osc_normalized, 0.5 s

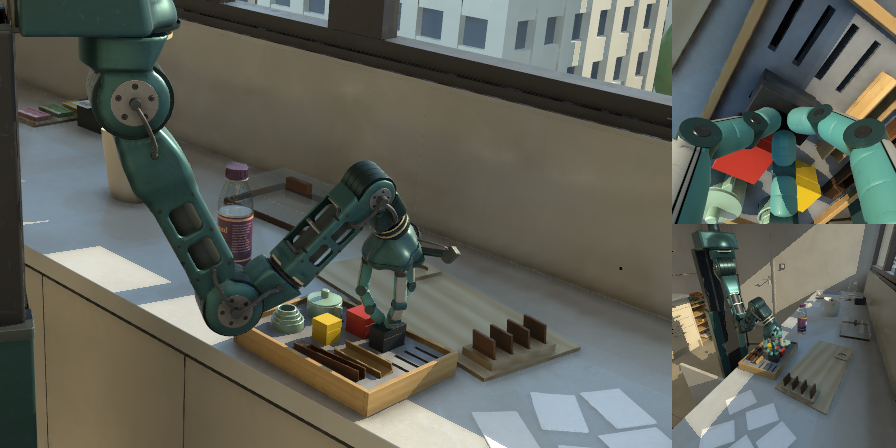R 489 14 954, 1 -1 -100, -89 -45 0, 7, tips 0 -12 152, 10 6 152, -10 6 152. Base. Camera -145 -1353 1663, 34 87 -35, 94 -34 7

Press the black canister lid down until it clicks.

[-0.010, -0.005, 0.000, -0.001, 0.026, 0.000, 0.87, 0.000, 0.004, -0.007, -0.010, -0.001, -0.004, 0.005, -0.002, -0.010, 0.000, 0.000, 0.000]
